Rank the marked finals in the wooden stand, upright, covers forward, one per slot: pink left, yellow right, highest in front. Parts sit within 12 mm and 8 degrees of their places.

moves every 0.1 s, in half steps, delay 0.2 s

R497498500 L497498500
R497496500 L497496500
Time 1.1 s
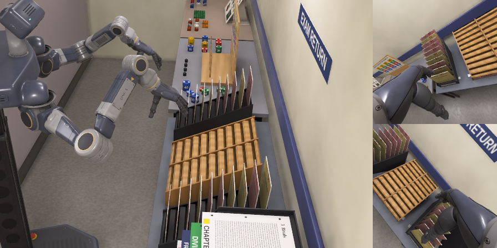C533 R490715600500600500596500528096t515488623i521606624m504606625r487607622l472604602e435708536 L462731726500600500404500472096t515512623i521394624m504394625r487393622l472396602e382723754

R497490500e501492501 L499490499e501490499
R497480500e501480501 L499480499e501480499
R499470499e501472501 L497470500e501472499
R497462497e501464501 L496464499e501466499
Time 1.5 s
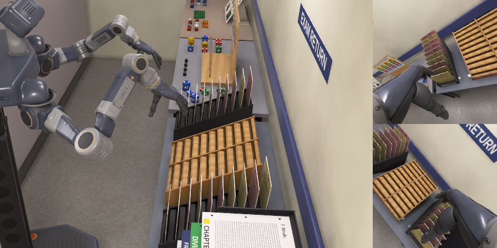C533 R490712600500600500596500528096t515488623i521606624m504606625r487607622l472604602e435706536 L463728726500600500404500472096t515512623i521394624m504394625r487393622l472396602e382721754

R497454500e501456501 L497454500e501456499
R497448500e501450501 L497448500e503450500
R497442500e504448504 L497442500e506446500
R497448500e504454504 L499448499e504452498
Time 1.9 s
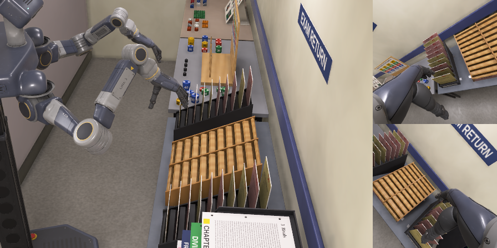C533 R490702600500600500596500528096t515488623i521606624m504606625r487607622l472604602e435696536 L462718726500600500404500472096t515512623i521394624m504394625r487393622l472396602e382711754

R497458500e501458501 L499456499e501458499
R497456500e501458501 L497456500e501458499
R496454499e501456501 L497454500e501456499
R497456500e501456501 L497456500e501456499
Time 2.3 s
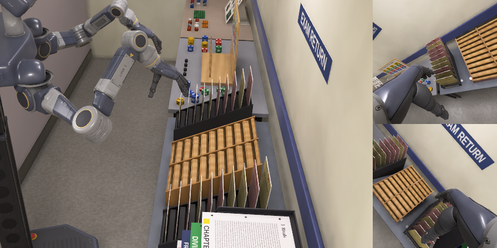C533 R490691600500600500596500528096t515488623i521606624m504606625r487607622l472604602e435686536 L462707726500600500404500472096t515512623i521394624m504394625r487393622l472396602e383701754

R497456500e501456501 L497456500e500458500
R499456499e501458501 L497456500e501458499
R499456499e501458501 L497456500e501458499
R497456500e501458501 L497456500e500456500
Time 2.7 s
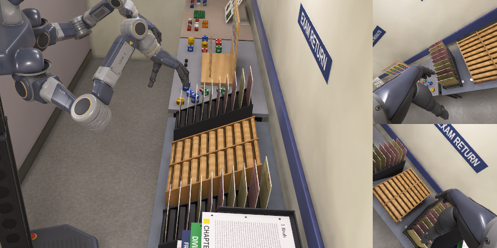C533 R490681600500600500596500528096t515488623i521606624m504606625r487607622l472604602e435676536 L462697726500600500404500472096t515512623i521394624m504394625r487393622l472396602e383691754

R496454499e501456501 L497454500e503454500
R496458499e501460501 L497458500e503460500
R497464500e501466501 L499464499e501466499
R497460500e503462503 L499462499e501462499
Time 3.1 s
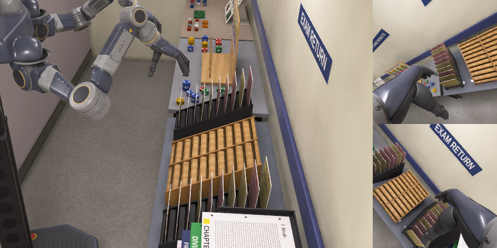C533 R490672599500600500596500528096t515488623i521606624m504606625r487607622l472604602e435667536 L462688726500600500404500472096t515512623i521394624m504394625r487393622l472396602e383682754

R497458500e501458501 L496458499e501458499
R497456500e501456501 L496456499e501458499
R497456500e501456501 L497456500e501458499
R497456500e501458501 L497456500e501456499
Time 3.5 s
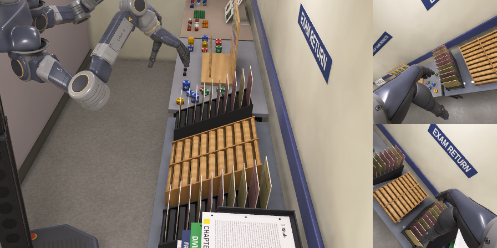C533 R490663600500600500596500528096t515488623i521606624m504606625r487607622l472604602e435657536 L462679726500600500404500472096t515512623i521394624m504394625r487393622l472396602e383672754

R496462499e500462500 L497460500e500460500
R496470499e500468500 L497470500e499466499
R497478500e500478500 L497480500e497478500
R499488499 L499488499
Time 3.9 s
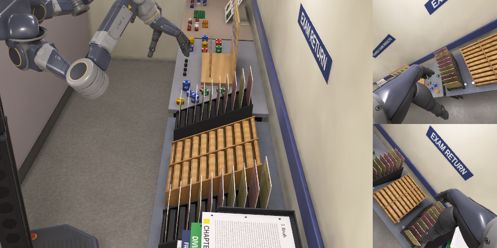C533 R490655600500600500596500528096t515488623i521606624m504606625r487607622l472604602e435649536 L462671726500600500404500472096t515512623i521394624m504394625r487393622l472396602e382664754

hold
hold
hold
hold
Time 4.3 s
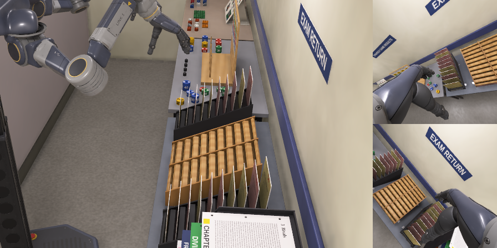C533 R490654599500600500596500528096t515488623i521606624m504606625r487607622l472604602e435647535 L463670726500600500404500472096t515512623i521394624m504394625r487393622l472396602e382662754

hold
B502501497
B510506489
R499498501 B520511478
B530516468
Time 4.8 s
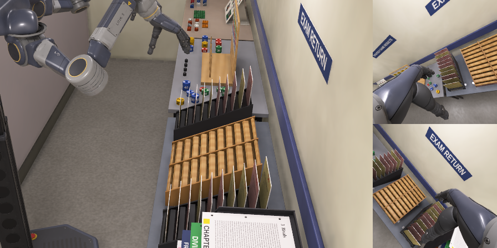C533 R490653599500600500596500527096t515488623i521606624m504606625r487607622l472604602e435647536 L463669726500600500404500473096t515512623i521394624m504394625r487393622l472396602e385662754

L508506509 B538520460
B543524454
B546525450
B547524450
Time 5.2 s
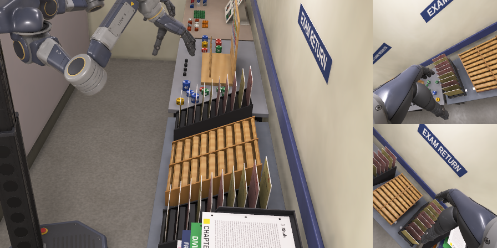C533 R498653595500600500599500517096t515488623i521606624m504606625r487607622l472604602e437647538 L485669724500600500401500483096t515512623i521394624m504394625r487393622l472396602e413662761

B544523453
B539520457
B532517464
B523512474
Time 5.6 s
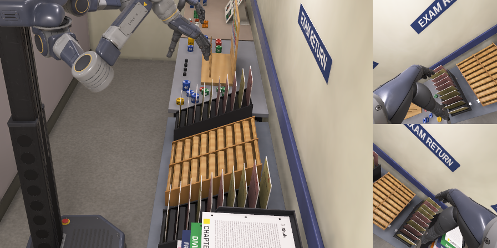C533 R509653589500600500600500502096t515488623i521606624m504606625r487607622l472604602e438647541 L515670718499600500400499498096t515512623i521394624m504394625r487393622l472396602e448662765

B513507486
hold
hold
hold
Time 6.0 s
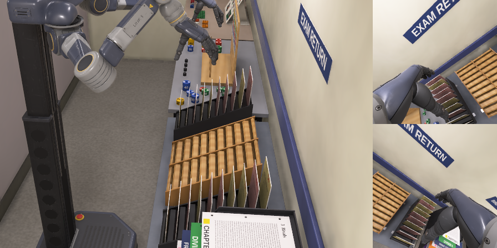C533 R513653584500600500600500495096t515488623i521606624m504606625r487607622l472604602e439647541 L528670713499600500400499505096t515512623i521394624m504394625r487393622l472396602e460662765

hold
hold
hold
hold
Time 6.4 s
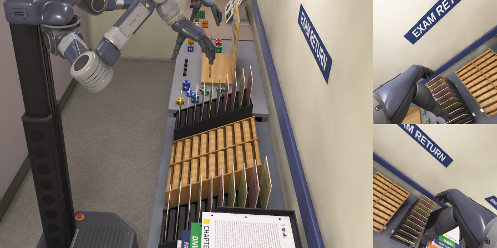C533 R511653583500600500600500495096t515488623i521606624m504606625r487607622l472604602e439647541 L526669712500600500400500505096t515512623i521394624m504394625r487393622l472396602e460662765

hold
hold
hold
Rt500506501i500494501m500493500r500493500l500495503 Lt500494501i500506501m500507500r500507500l500505503
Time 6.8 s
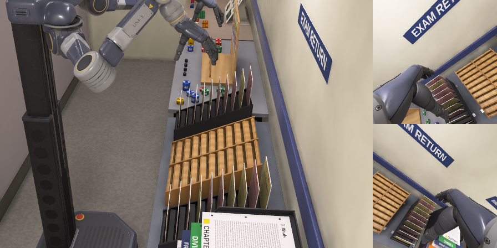C533 R512653584500600500600500495096t515488623i521606624m504606625r487607622l472604602e439647541 L527670713500600500400500505096t515512623i521394624m504394625r487393622l472396602e460662765

R500504500t500512501i500488501m500488500r500488500l500491505 L500502500t500489501i500512501m500512500r500512500l500509505
R499514499t500512501i500486501m500488500r500488500l500491504 L499510504t500488501i500514501m500512500r500512500l500509504
R496526496500498500500t500512500i500489500m500488500r500488500l501490504 L495518509500502500500t500487500i500511500m500512500r500512500l501510504
R488540492t500512500i500489500m500488500r500488500l501492503 L492532515t500488500i500511500m500512500r500512500l501508503
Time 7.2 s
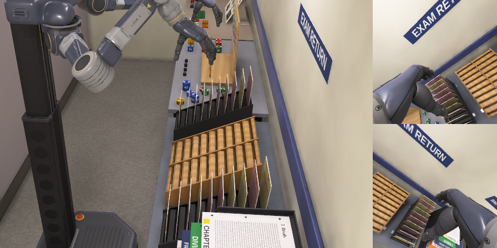C533 R512654584500600500600500495084t515497624i521596626m504597625r488597622l472598606e438648541 L527670713500600500400500505085t515504624i521404626m504403625r488403622l472402606e460663765

R484556488t500512500i500489500m500488500r500488500l500486502 L488544519t500488500i500511500m500512500r500512500l500514502
R482572484500498500500t500512500i500489500m500488500r500488500l500486501e468554490 L486558525500502500500t500488500i500511500m500512500r500512500l500514501
R482582484t500511500i500488500m500488500r500488500e460560491 L485568529t500489500i500512500m500512500r500512500
R482588484500498500500t500510500i500488500m500488500r500488500l500491499e456564495 L485572532500502500500t500490500i500512500m500512500r500512500l500509499
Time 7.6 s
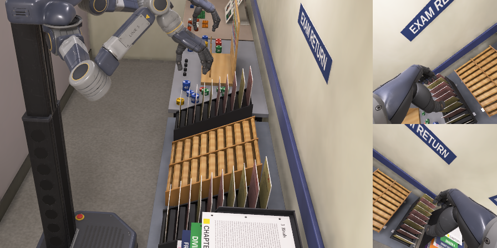C533 R510665581500600500600500496055t515511624i521581626m504582625r488582622l473582610e433658539 L526678716500600500400500506055t515489624i521419626m504418625r488418622l473418610e454671767

R482588484t500509500i500487500m500488500r500488500l500490500e455564500 L486572531t500491500i500513500m500512500r500512500l500510500
R483588483500498500500t500510500i500494500m500489500r500489500l500489500e453564504 L486572531500502500500t500490500i500506500m500511500r500511500l500511500
R483588483t500510500i500493500m500494500r500494500l500495500e452562508 L485572532t500490500i500507500m500505500r500505500l500505500
R481588483499498499500t500501499i500496499m500499499r500497500l500496500e448562513 L485572532501504499500t500499499i500504499r500503500l500504500
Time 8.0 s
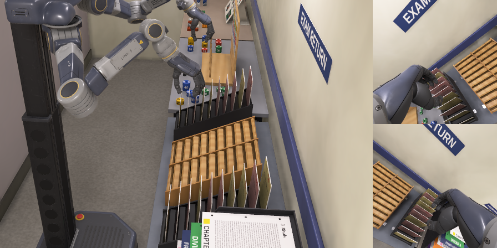C533 R507685577500600500600500498028t515524625i521566626m504567626r488567622l472569609e422673539 L523695723499600500400499508028t515476625i521434626m504433626r488433622l472431609e443683769

R481588483499496499500t500504498i500494498m500498499e450558517 L486574531t500496498i500506498m500502499
R482586481t500501500i500499500m500499500e450554520 L486572531499502499500t500499500i500501500m500501500
R482588481500498500500t500505500i500498500m500498500e452550524 L483572531499502499500t500495500i500502500m500502500
R482588481500498500500t501508498i500496499m500498499e452548527 L485572532500502500500t501492498i500504499m500502499
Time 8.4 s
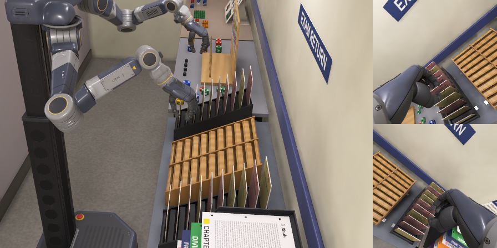C533 R503705573500600500600500500016t515530623i521560624m504562625r488562622l472564610e410686542 L520711730500600500400500510016t515470623i521440624m504438625r488438622l472436610e430693768

R482588481500498500500t500501500i500501500m500500501e455544529 L486574531500502500500t500499500i500499500m500501500
R483588483500496500500m500500501e458540529 L486574531500502500500
R483588483e462536530 L486572531500504500500
R482586481500498500500e464532532 L486572531
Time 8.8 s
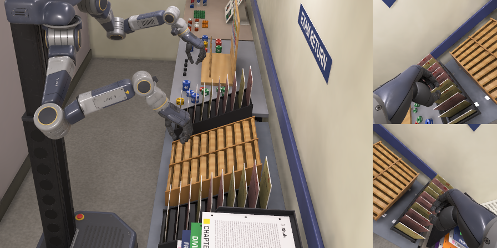C533 R500725569500600500600500502010t516535623i521559625m504561625r488562622l472564610e400696549 L517728736500600500401500512010t516465623i521441625m504439625r488438622l472436610e420701765

R481586483e468528530 L485572532501502499500
R481588483500498500500e472524528 L485572532
R483588483e477520525 L486572531500502500500
R485586484499498499500e484518524 L487572526
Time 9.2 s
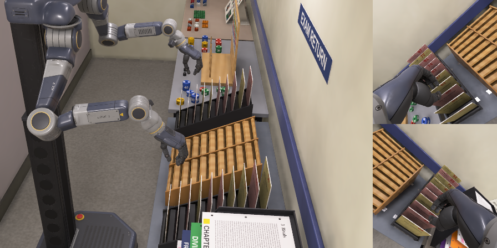C533 R496745565500600500600500504013t515533624i521561625m504561626r488562622l472564610e392702555 L514745744500600500401500514013t515467624i521439625m504439625r488438622l472436610e412706761

R486582485e490516520 L488570522
R488570489 L491558519
R491556492 L494546513500502500500
R494536495500498500500 L495532506
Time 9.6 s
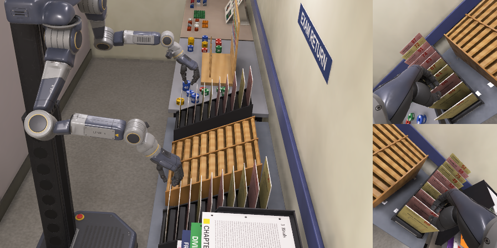C533 R493764562500600500600500505013t515533624i521561625m504561626r488562622l472564610e390706560 L512761749500600500401500515013t515467624i521439625m504439625r488438622l472436610e409709757

R496520499 L496518502e501500501
R497508500 L497508500
R497502500 L499500501
hold
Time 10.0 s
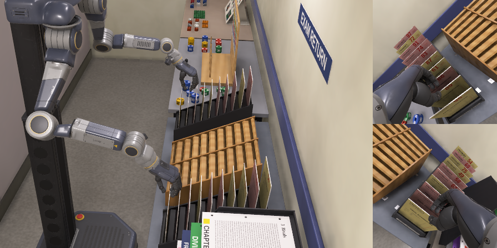C533 R492772561500600500600500506013t515533624i521561625m504561626r488562622l472564610e390707561 L511767750500600500401500516013t515467624i521439625m504439625r488438622l472436610e409709757

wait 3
L497498500
R497496500
L497498500
L497498500
hold
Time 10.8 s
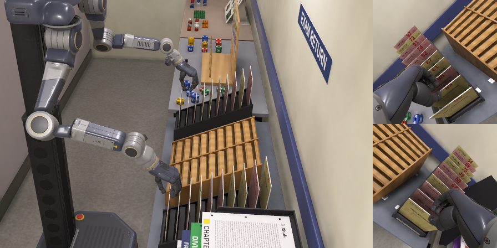C533 R492771561500600500600500506013t515533624i521561625m504561626r488562622l472564610e390707561 L511767750500600500401500515013t515467624i521439625m504439625r488438622l472436610e409709757

hold
R501508499 L500508503
R504518496501500499500 L500518506
R503524497 L502524504
R500526500 L499526501
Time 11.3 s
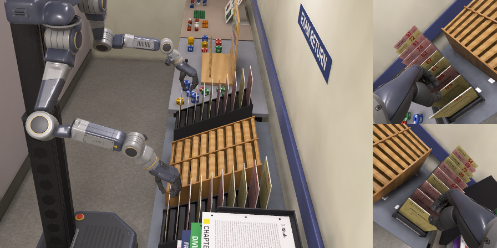C533 R493773561500600500600500506013t515533624i521561625m504561626r488562622l472564610e391707561 L511768751500600500401500515013t515467624i521439625m504439625r488438622l472436610e409709757

R494526500 L494526500
R490524502 L490524499
R486522501 L486522501
R484520499 L483520501
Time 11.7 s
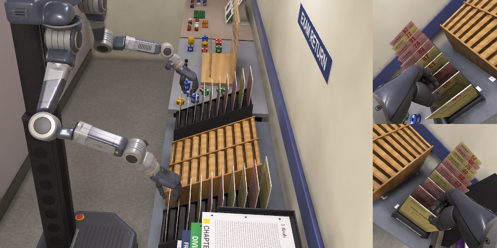C533 R493779560500600500600500506013t515533624i521561625m504561626r488562622l472564610e391708562 L511774751500600500401500515013t515467624i521439625m504439625r488438622l472436610e409710755

R487522499 L486520501
R493520502t500503500i500497500m500495499r500495500l500495500 L492520500t500498500i500503500m500504500r500505500l500505500
R496512502i500496501m500494500r500494500l500494500 L497514500t500497500i500504500m500505500l500506500
R497506500t500503500i500496500m500495500r500494500l500494500 Li500504500m500505500r500506500l500506500
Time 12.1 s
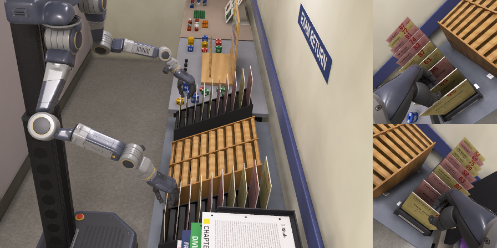C533 R490784560501600500600499506013t515533624i521561625m504561626r488562622l472564610e391709564 L509779751500600500401500515013t515467624i521439625m504439625r488438622l472436610e408712753

Rt500503501i500494500m500495500r500494500l500494500 L499500501t500497500i500504500m500505500r500506500l500506500
Ri500494500m500495500r500494500l500495500 Lt500497500i500504500m500505500r500506500l500505500
Rt500504500i500494500 Li500505500m500505500
Rt500506500 Lt500497501i500505500
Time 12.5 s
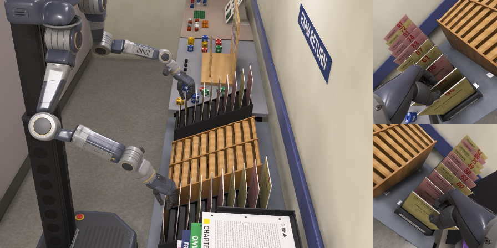C533 R490785560501600500600499506003t515536625i521555626m504554625r487554622l472555610e391709564 L509781751500600500401500516004t515464624i521444625m504446626r487446622l472445610e408712753

Rt500505498m500499499r500496500l501495500 Lt500499500i500501500m500501500r500504500l501504500
Rt501509497i499495498m500498499 Lt500495498i500501499m500501499
Rt501512495i499493497m500497498 Lt501490496i500503498m500502498
Rr500497499 Lt501489496i499505498m500503498
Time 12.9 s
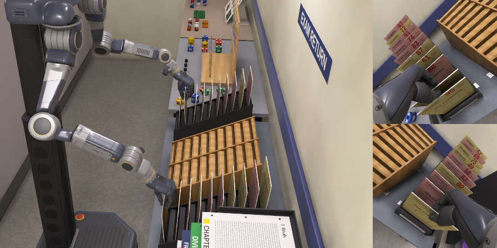C533 R490785560501600500600499506000t515538625i521553626m504552626r487549622l472551610e391709564 L509780751500600500401500515000t515463625i521447626m504448626r487450622l472449610e408712753

Rt501513496i500492497m500496498 Li499506498r500503499
L499492499m500504499
Rr501498499 L500482500501502499500
L501466501501506499500e501488517
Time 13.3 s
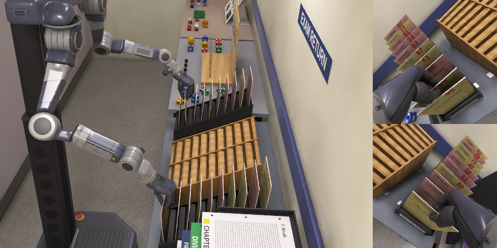C533 R490785560501600500600499506000t515539625i521552626m504551625r487548622l473549610e391709564 L509780751500600500401500516000t516461624i521447625m504449625r487452622l473450610e408712753

L503452500500506500500t500490497r501502499e503482524
L506434500499506501500
L507422498500506500500
L508418497500506500500
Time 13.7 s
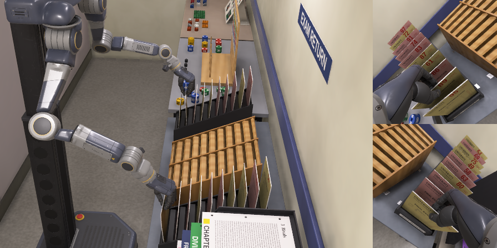C533 R490785560501600500600499506000t516539625i522552626m503550625r487548622l473549610e391709564 L510772751500600500402500519000t516461624i521447625m504450626r487453622l473450610e408709757

L508422494
L505436483
L501452469e508490512
L499470453
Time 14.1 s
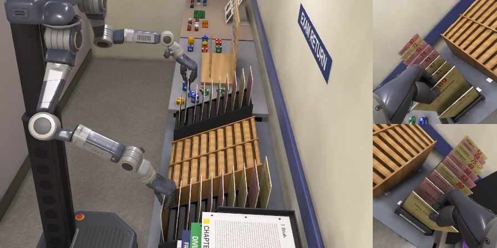C533 R490785560501600500600499506000t516539625i522552626m503550625r487548622l473549610e391709564 L512755750500600500403500522000t516461624i521447625m504450626r488453622l473450610e409705762

L495484437
L494494420
L492500407
L492502401
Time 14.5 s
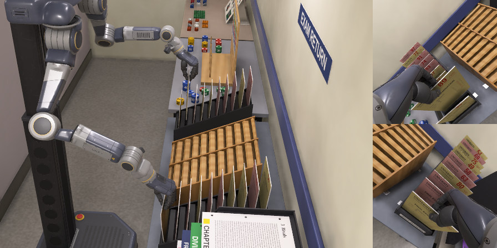C533 R490785560501600500600499506000t516539625i522552626m503550625r487548622l473549610e391709564 L512749738500600500403500522000t516461624i521447625m504450626r488453622l473450610e411707760

L490502400e520520469
L490502400e522518469
Rt500513495i499491496m501498499 L493504400e526520465
R499500501 L493504400e529518462
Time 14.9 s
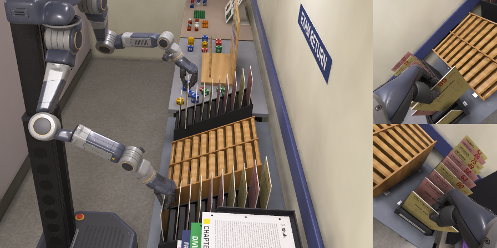C533 R490785560501600500600499506000t516539625i522552626m503550625r487548622l473549610e391709564 L510750716500600500403500522000t516461624i521447625m504450626r488453622l473450610e415712752

L492502401e533516463
L490502400e539512462
L490502397e545508462
L493502397501500499500e553502462
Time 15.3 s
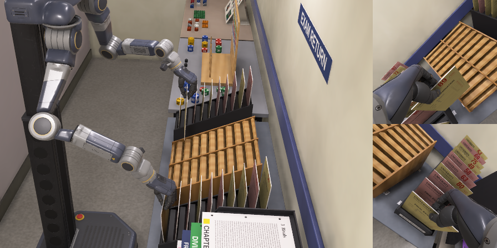C533 R490785560501600500600499506000t516539624i522552626m504551625r487548622l473549610e391709564 L509751694500600500403500522000t516461624i521447625m504450626r488453622l473450610e422716744

L491504396504500498500e563496460
L490502394504502498500i500507497r500501500e571490456
L491502393504502498500e575484449
L491502393504500498500e576478439
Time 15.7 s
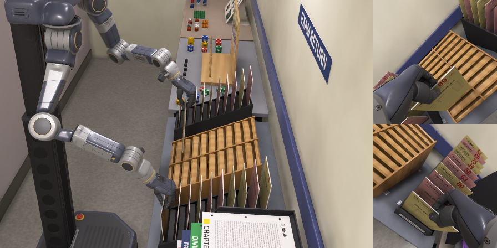C533 R490785560501600500600499506000t516539624i522552626m504551625r487548622l473549610e391709564 L508751670500600503403500522000t516461624i521447625m504450626r488453622l473450610e436715735

L490502392504500498500e571474429
L489502399504500498500e562474424
L491500408503500500500
L492500425503502500500
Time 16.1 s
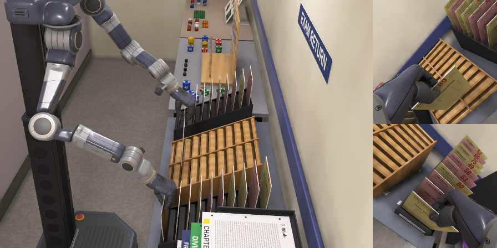C533 R490785560501600500600499506000t516539624i522552626m504551625r487548622l473549610e391709564 L507752646501600507403499522000t516461624i521447625m504450626r487453622l473450610e452709720

L494500444503502500500
Ri498491497r501497498 L495500463
L496500480
L498498493
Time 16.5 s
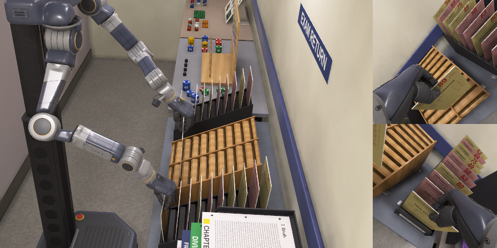C533 R490785560501600500600499506000t516539624i522552626m504551625r487548622l473549610e391709564 L506753631501600510403498523000t516461624i521447625m504450626r487453622l473450610e458705708

L497498500
Rm500498500r500498499
hold
hold
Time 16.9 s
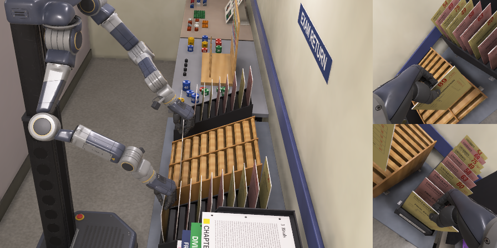C533 R490785560501600500600499506000t516539624i521552626m504551625r488548622l473549610e391709564 L505753629501600509403499523000t516461624i521447625m504450626r487453622l473450610e458705707

hold
L499500504
hold
hold
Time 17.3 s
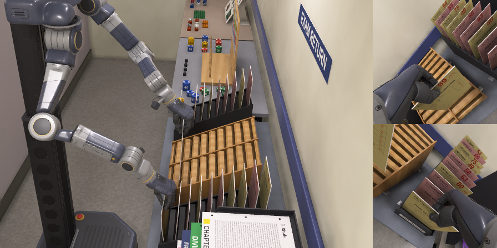C533 R490785560501600500600499506000t515539624i521552626m504551626r487548622l473549610e391709564 L505753629501600509403499523000t516461624i521447625m504450626r487453622l473450610e458705707

Lt499490496i499506498m501503498r500501499
hold
hold
L500514503503500500500
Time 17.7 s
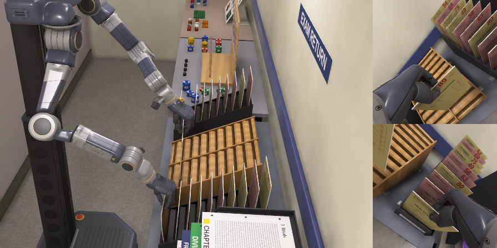C533 R490785560501600500600499506000t515539624i521552626m504551626r487548622l473549610e391709564 L505753629501600509403499523000t515461624i520447625m504450625r487453622l473450610e458705707

L503530503503502500500
L501536501503504500500
L503536500
L504528496
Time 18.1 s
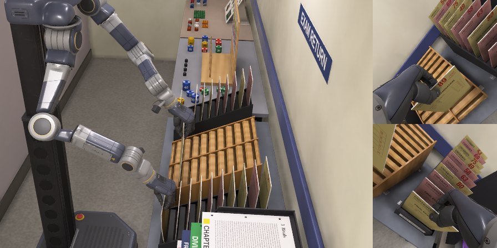C533 R490785560501600500600499506000t515539624i521552626m504551626r487548622l473549610e391709564 L506758629501599511403498524000t515461624i520447625m504450625r487453622l473450610e457706706

L505516491
L505510488
L505510491
L501516496499502499500e505494494
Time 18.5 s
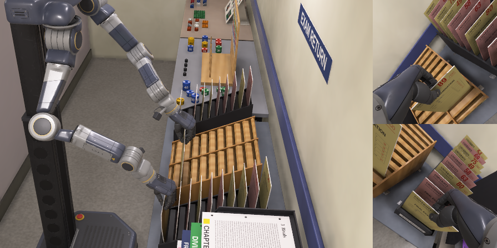C533 R490785560501600500600499506000t515539624i521552626m504551626r487548622l473549610e391709564 L508763627501599512403498524000t515461624i520447625m504450625r487453622l473450610e457705703

L496522504
L492532515494500500500
Rt499512496i500492497m500497498 L488542522492500500500
L490546523492500500500
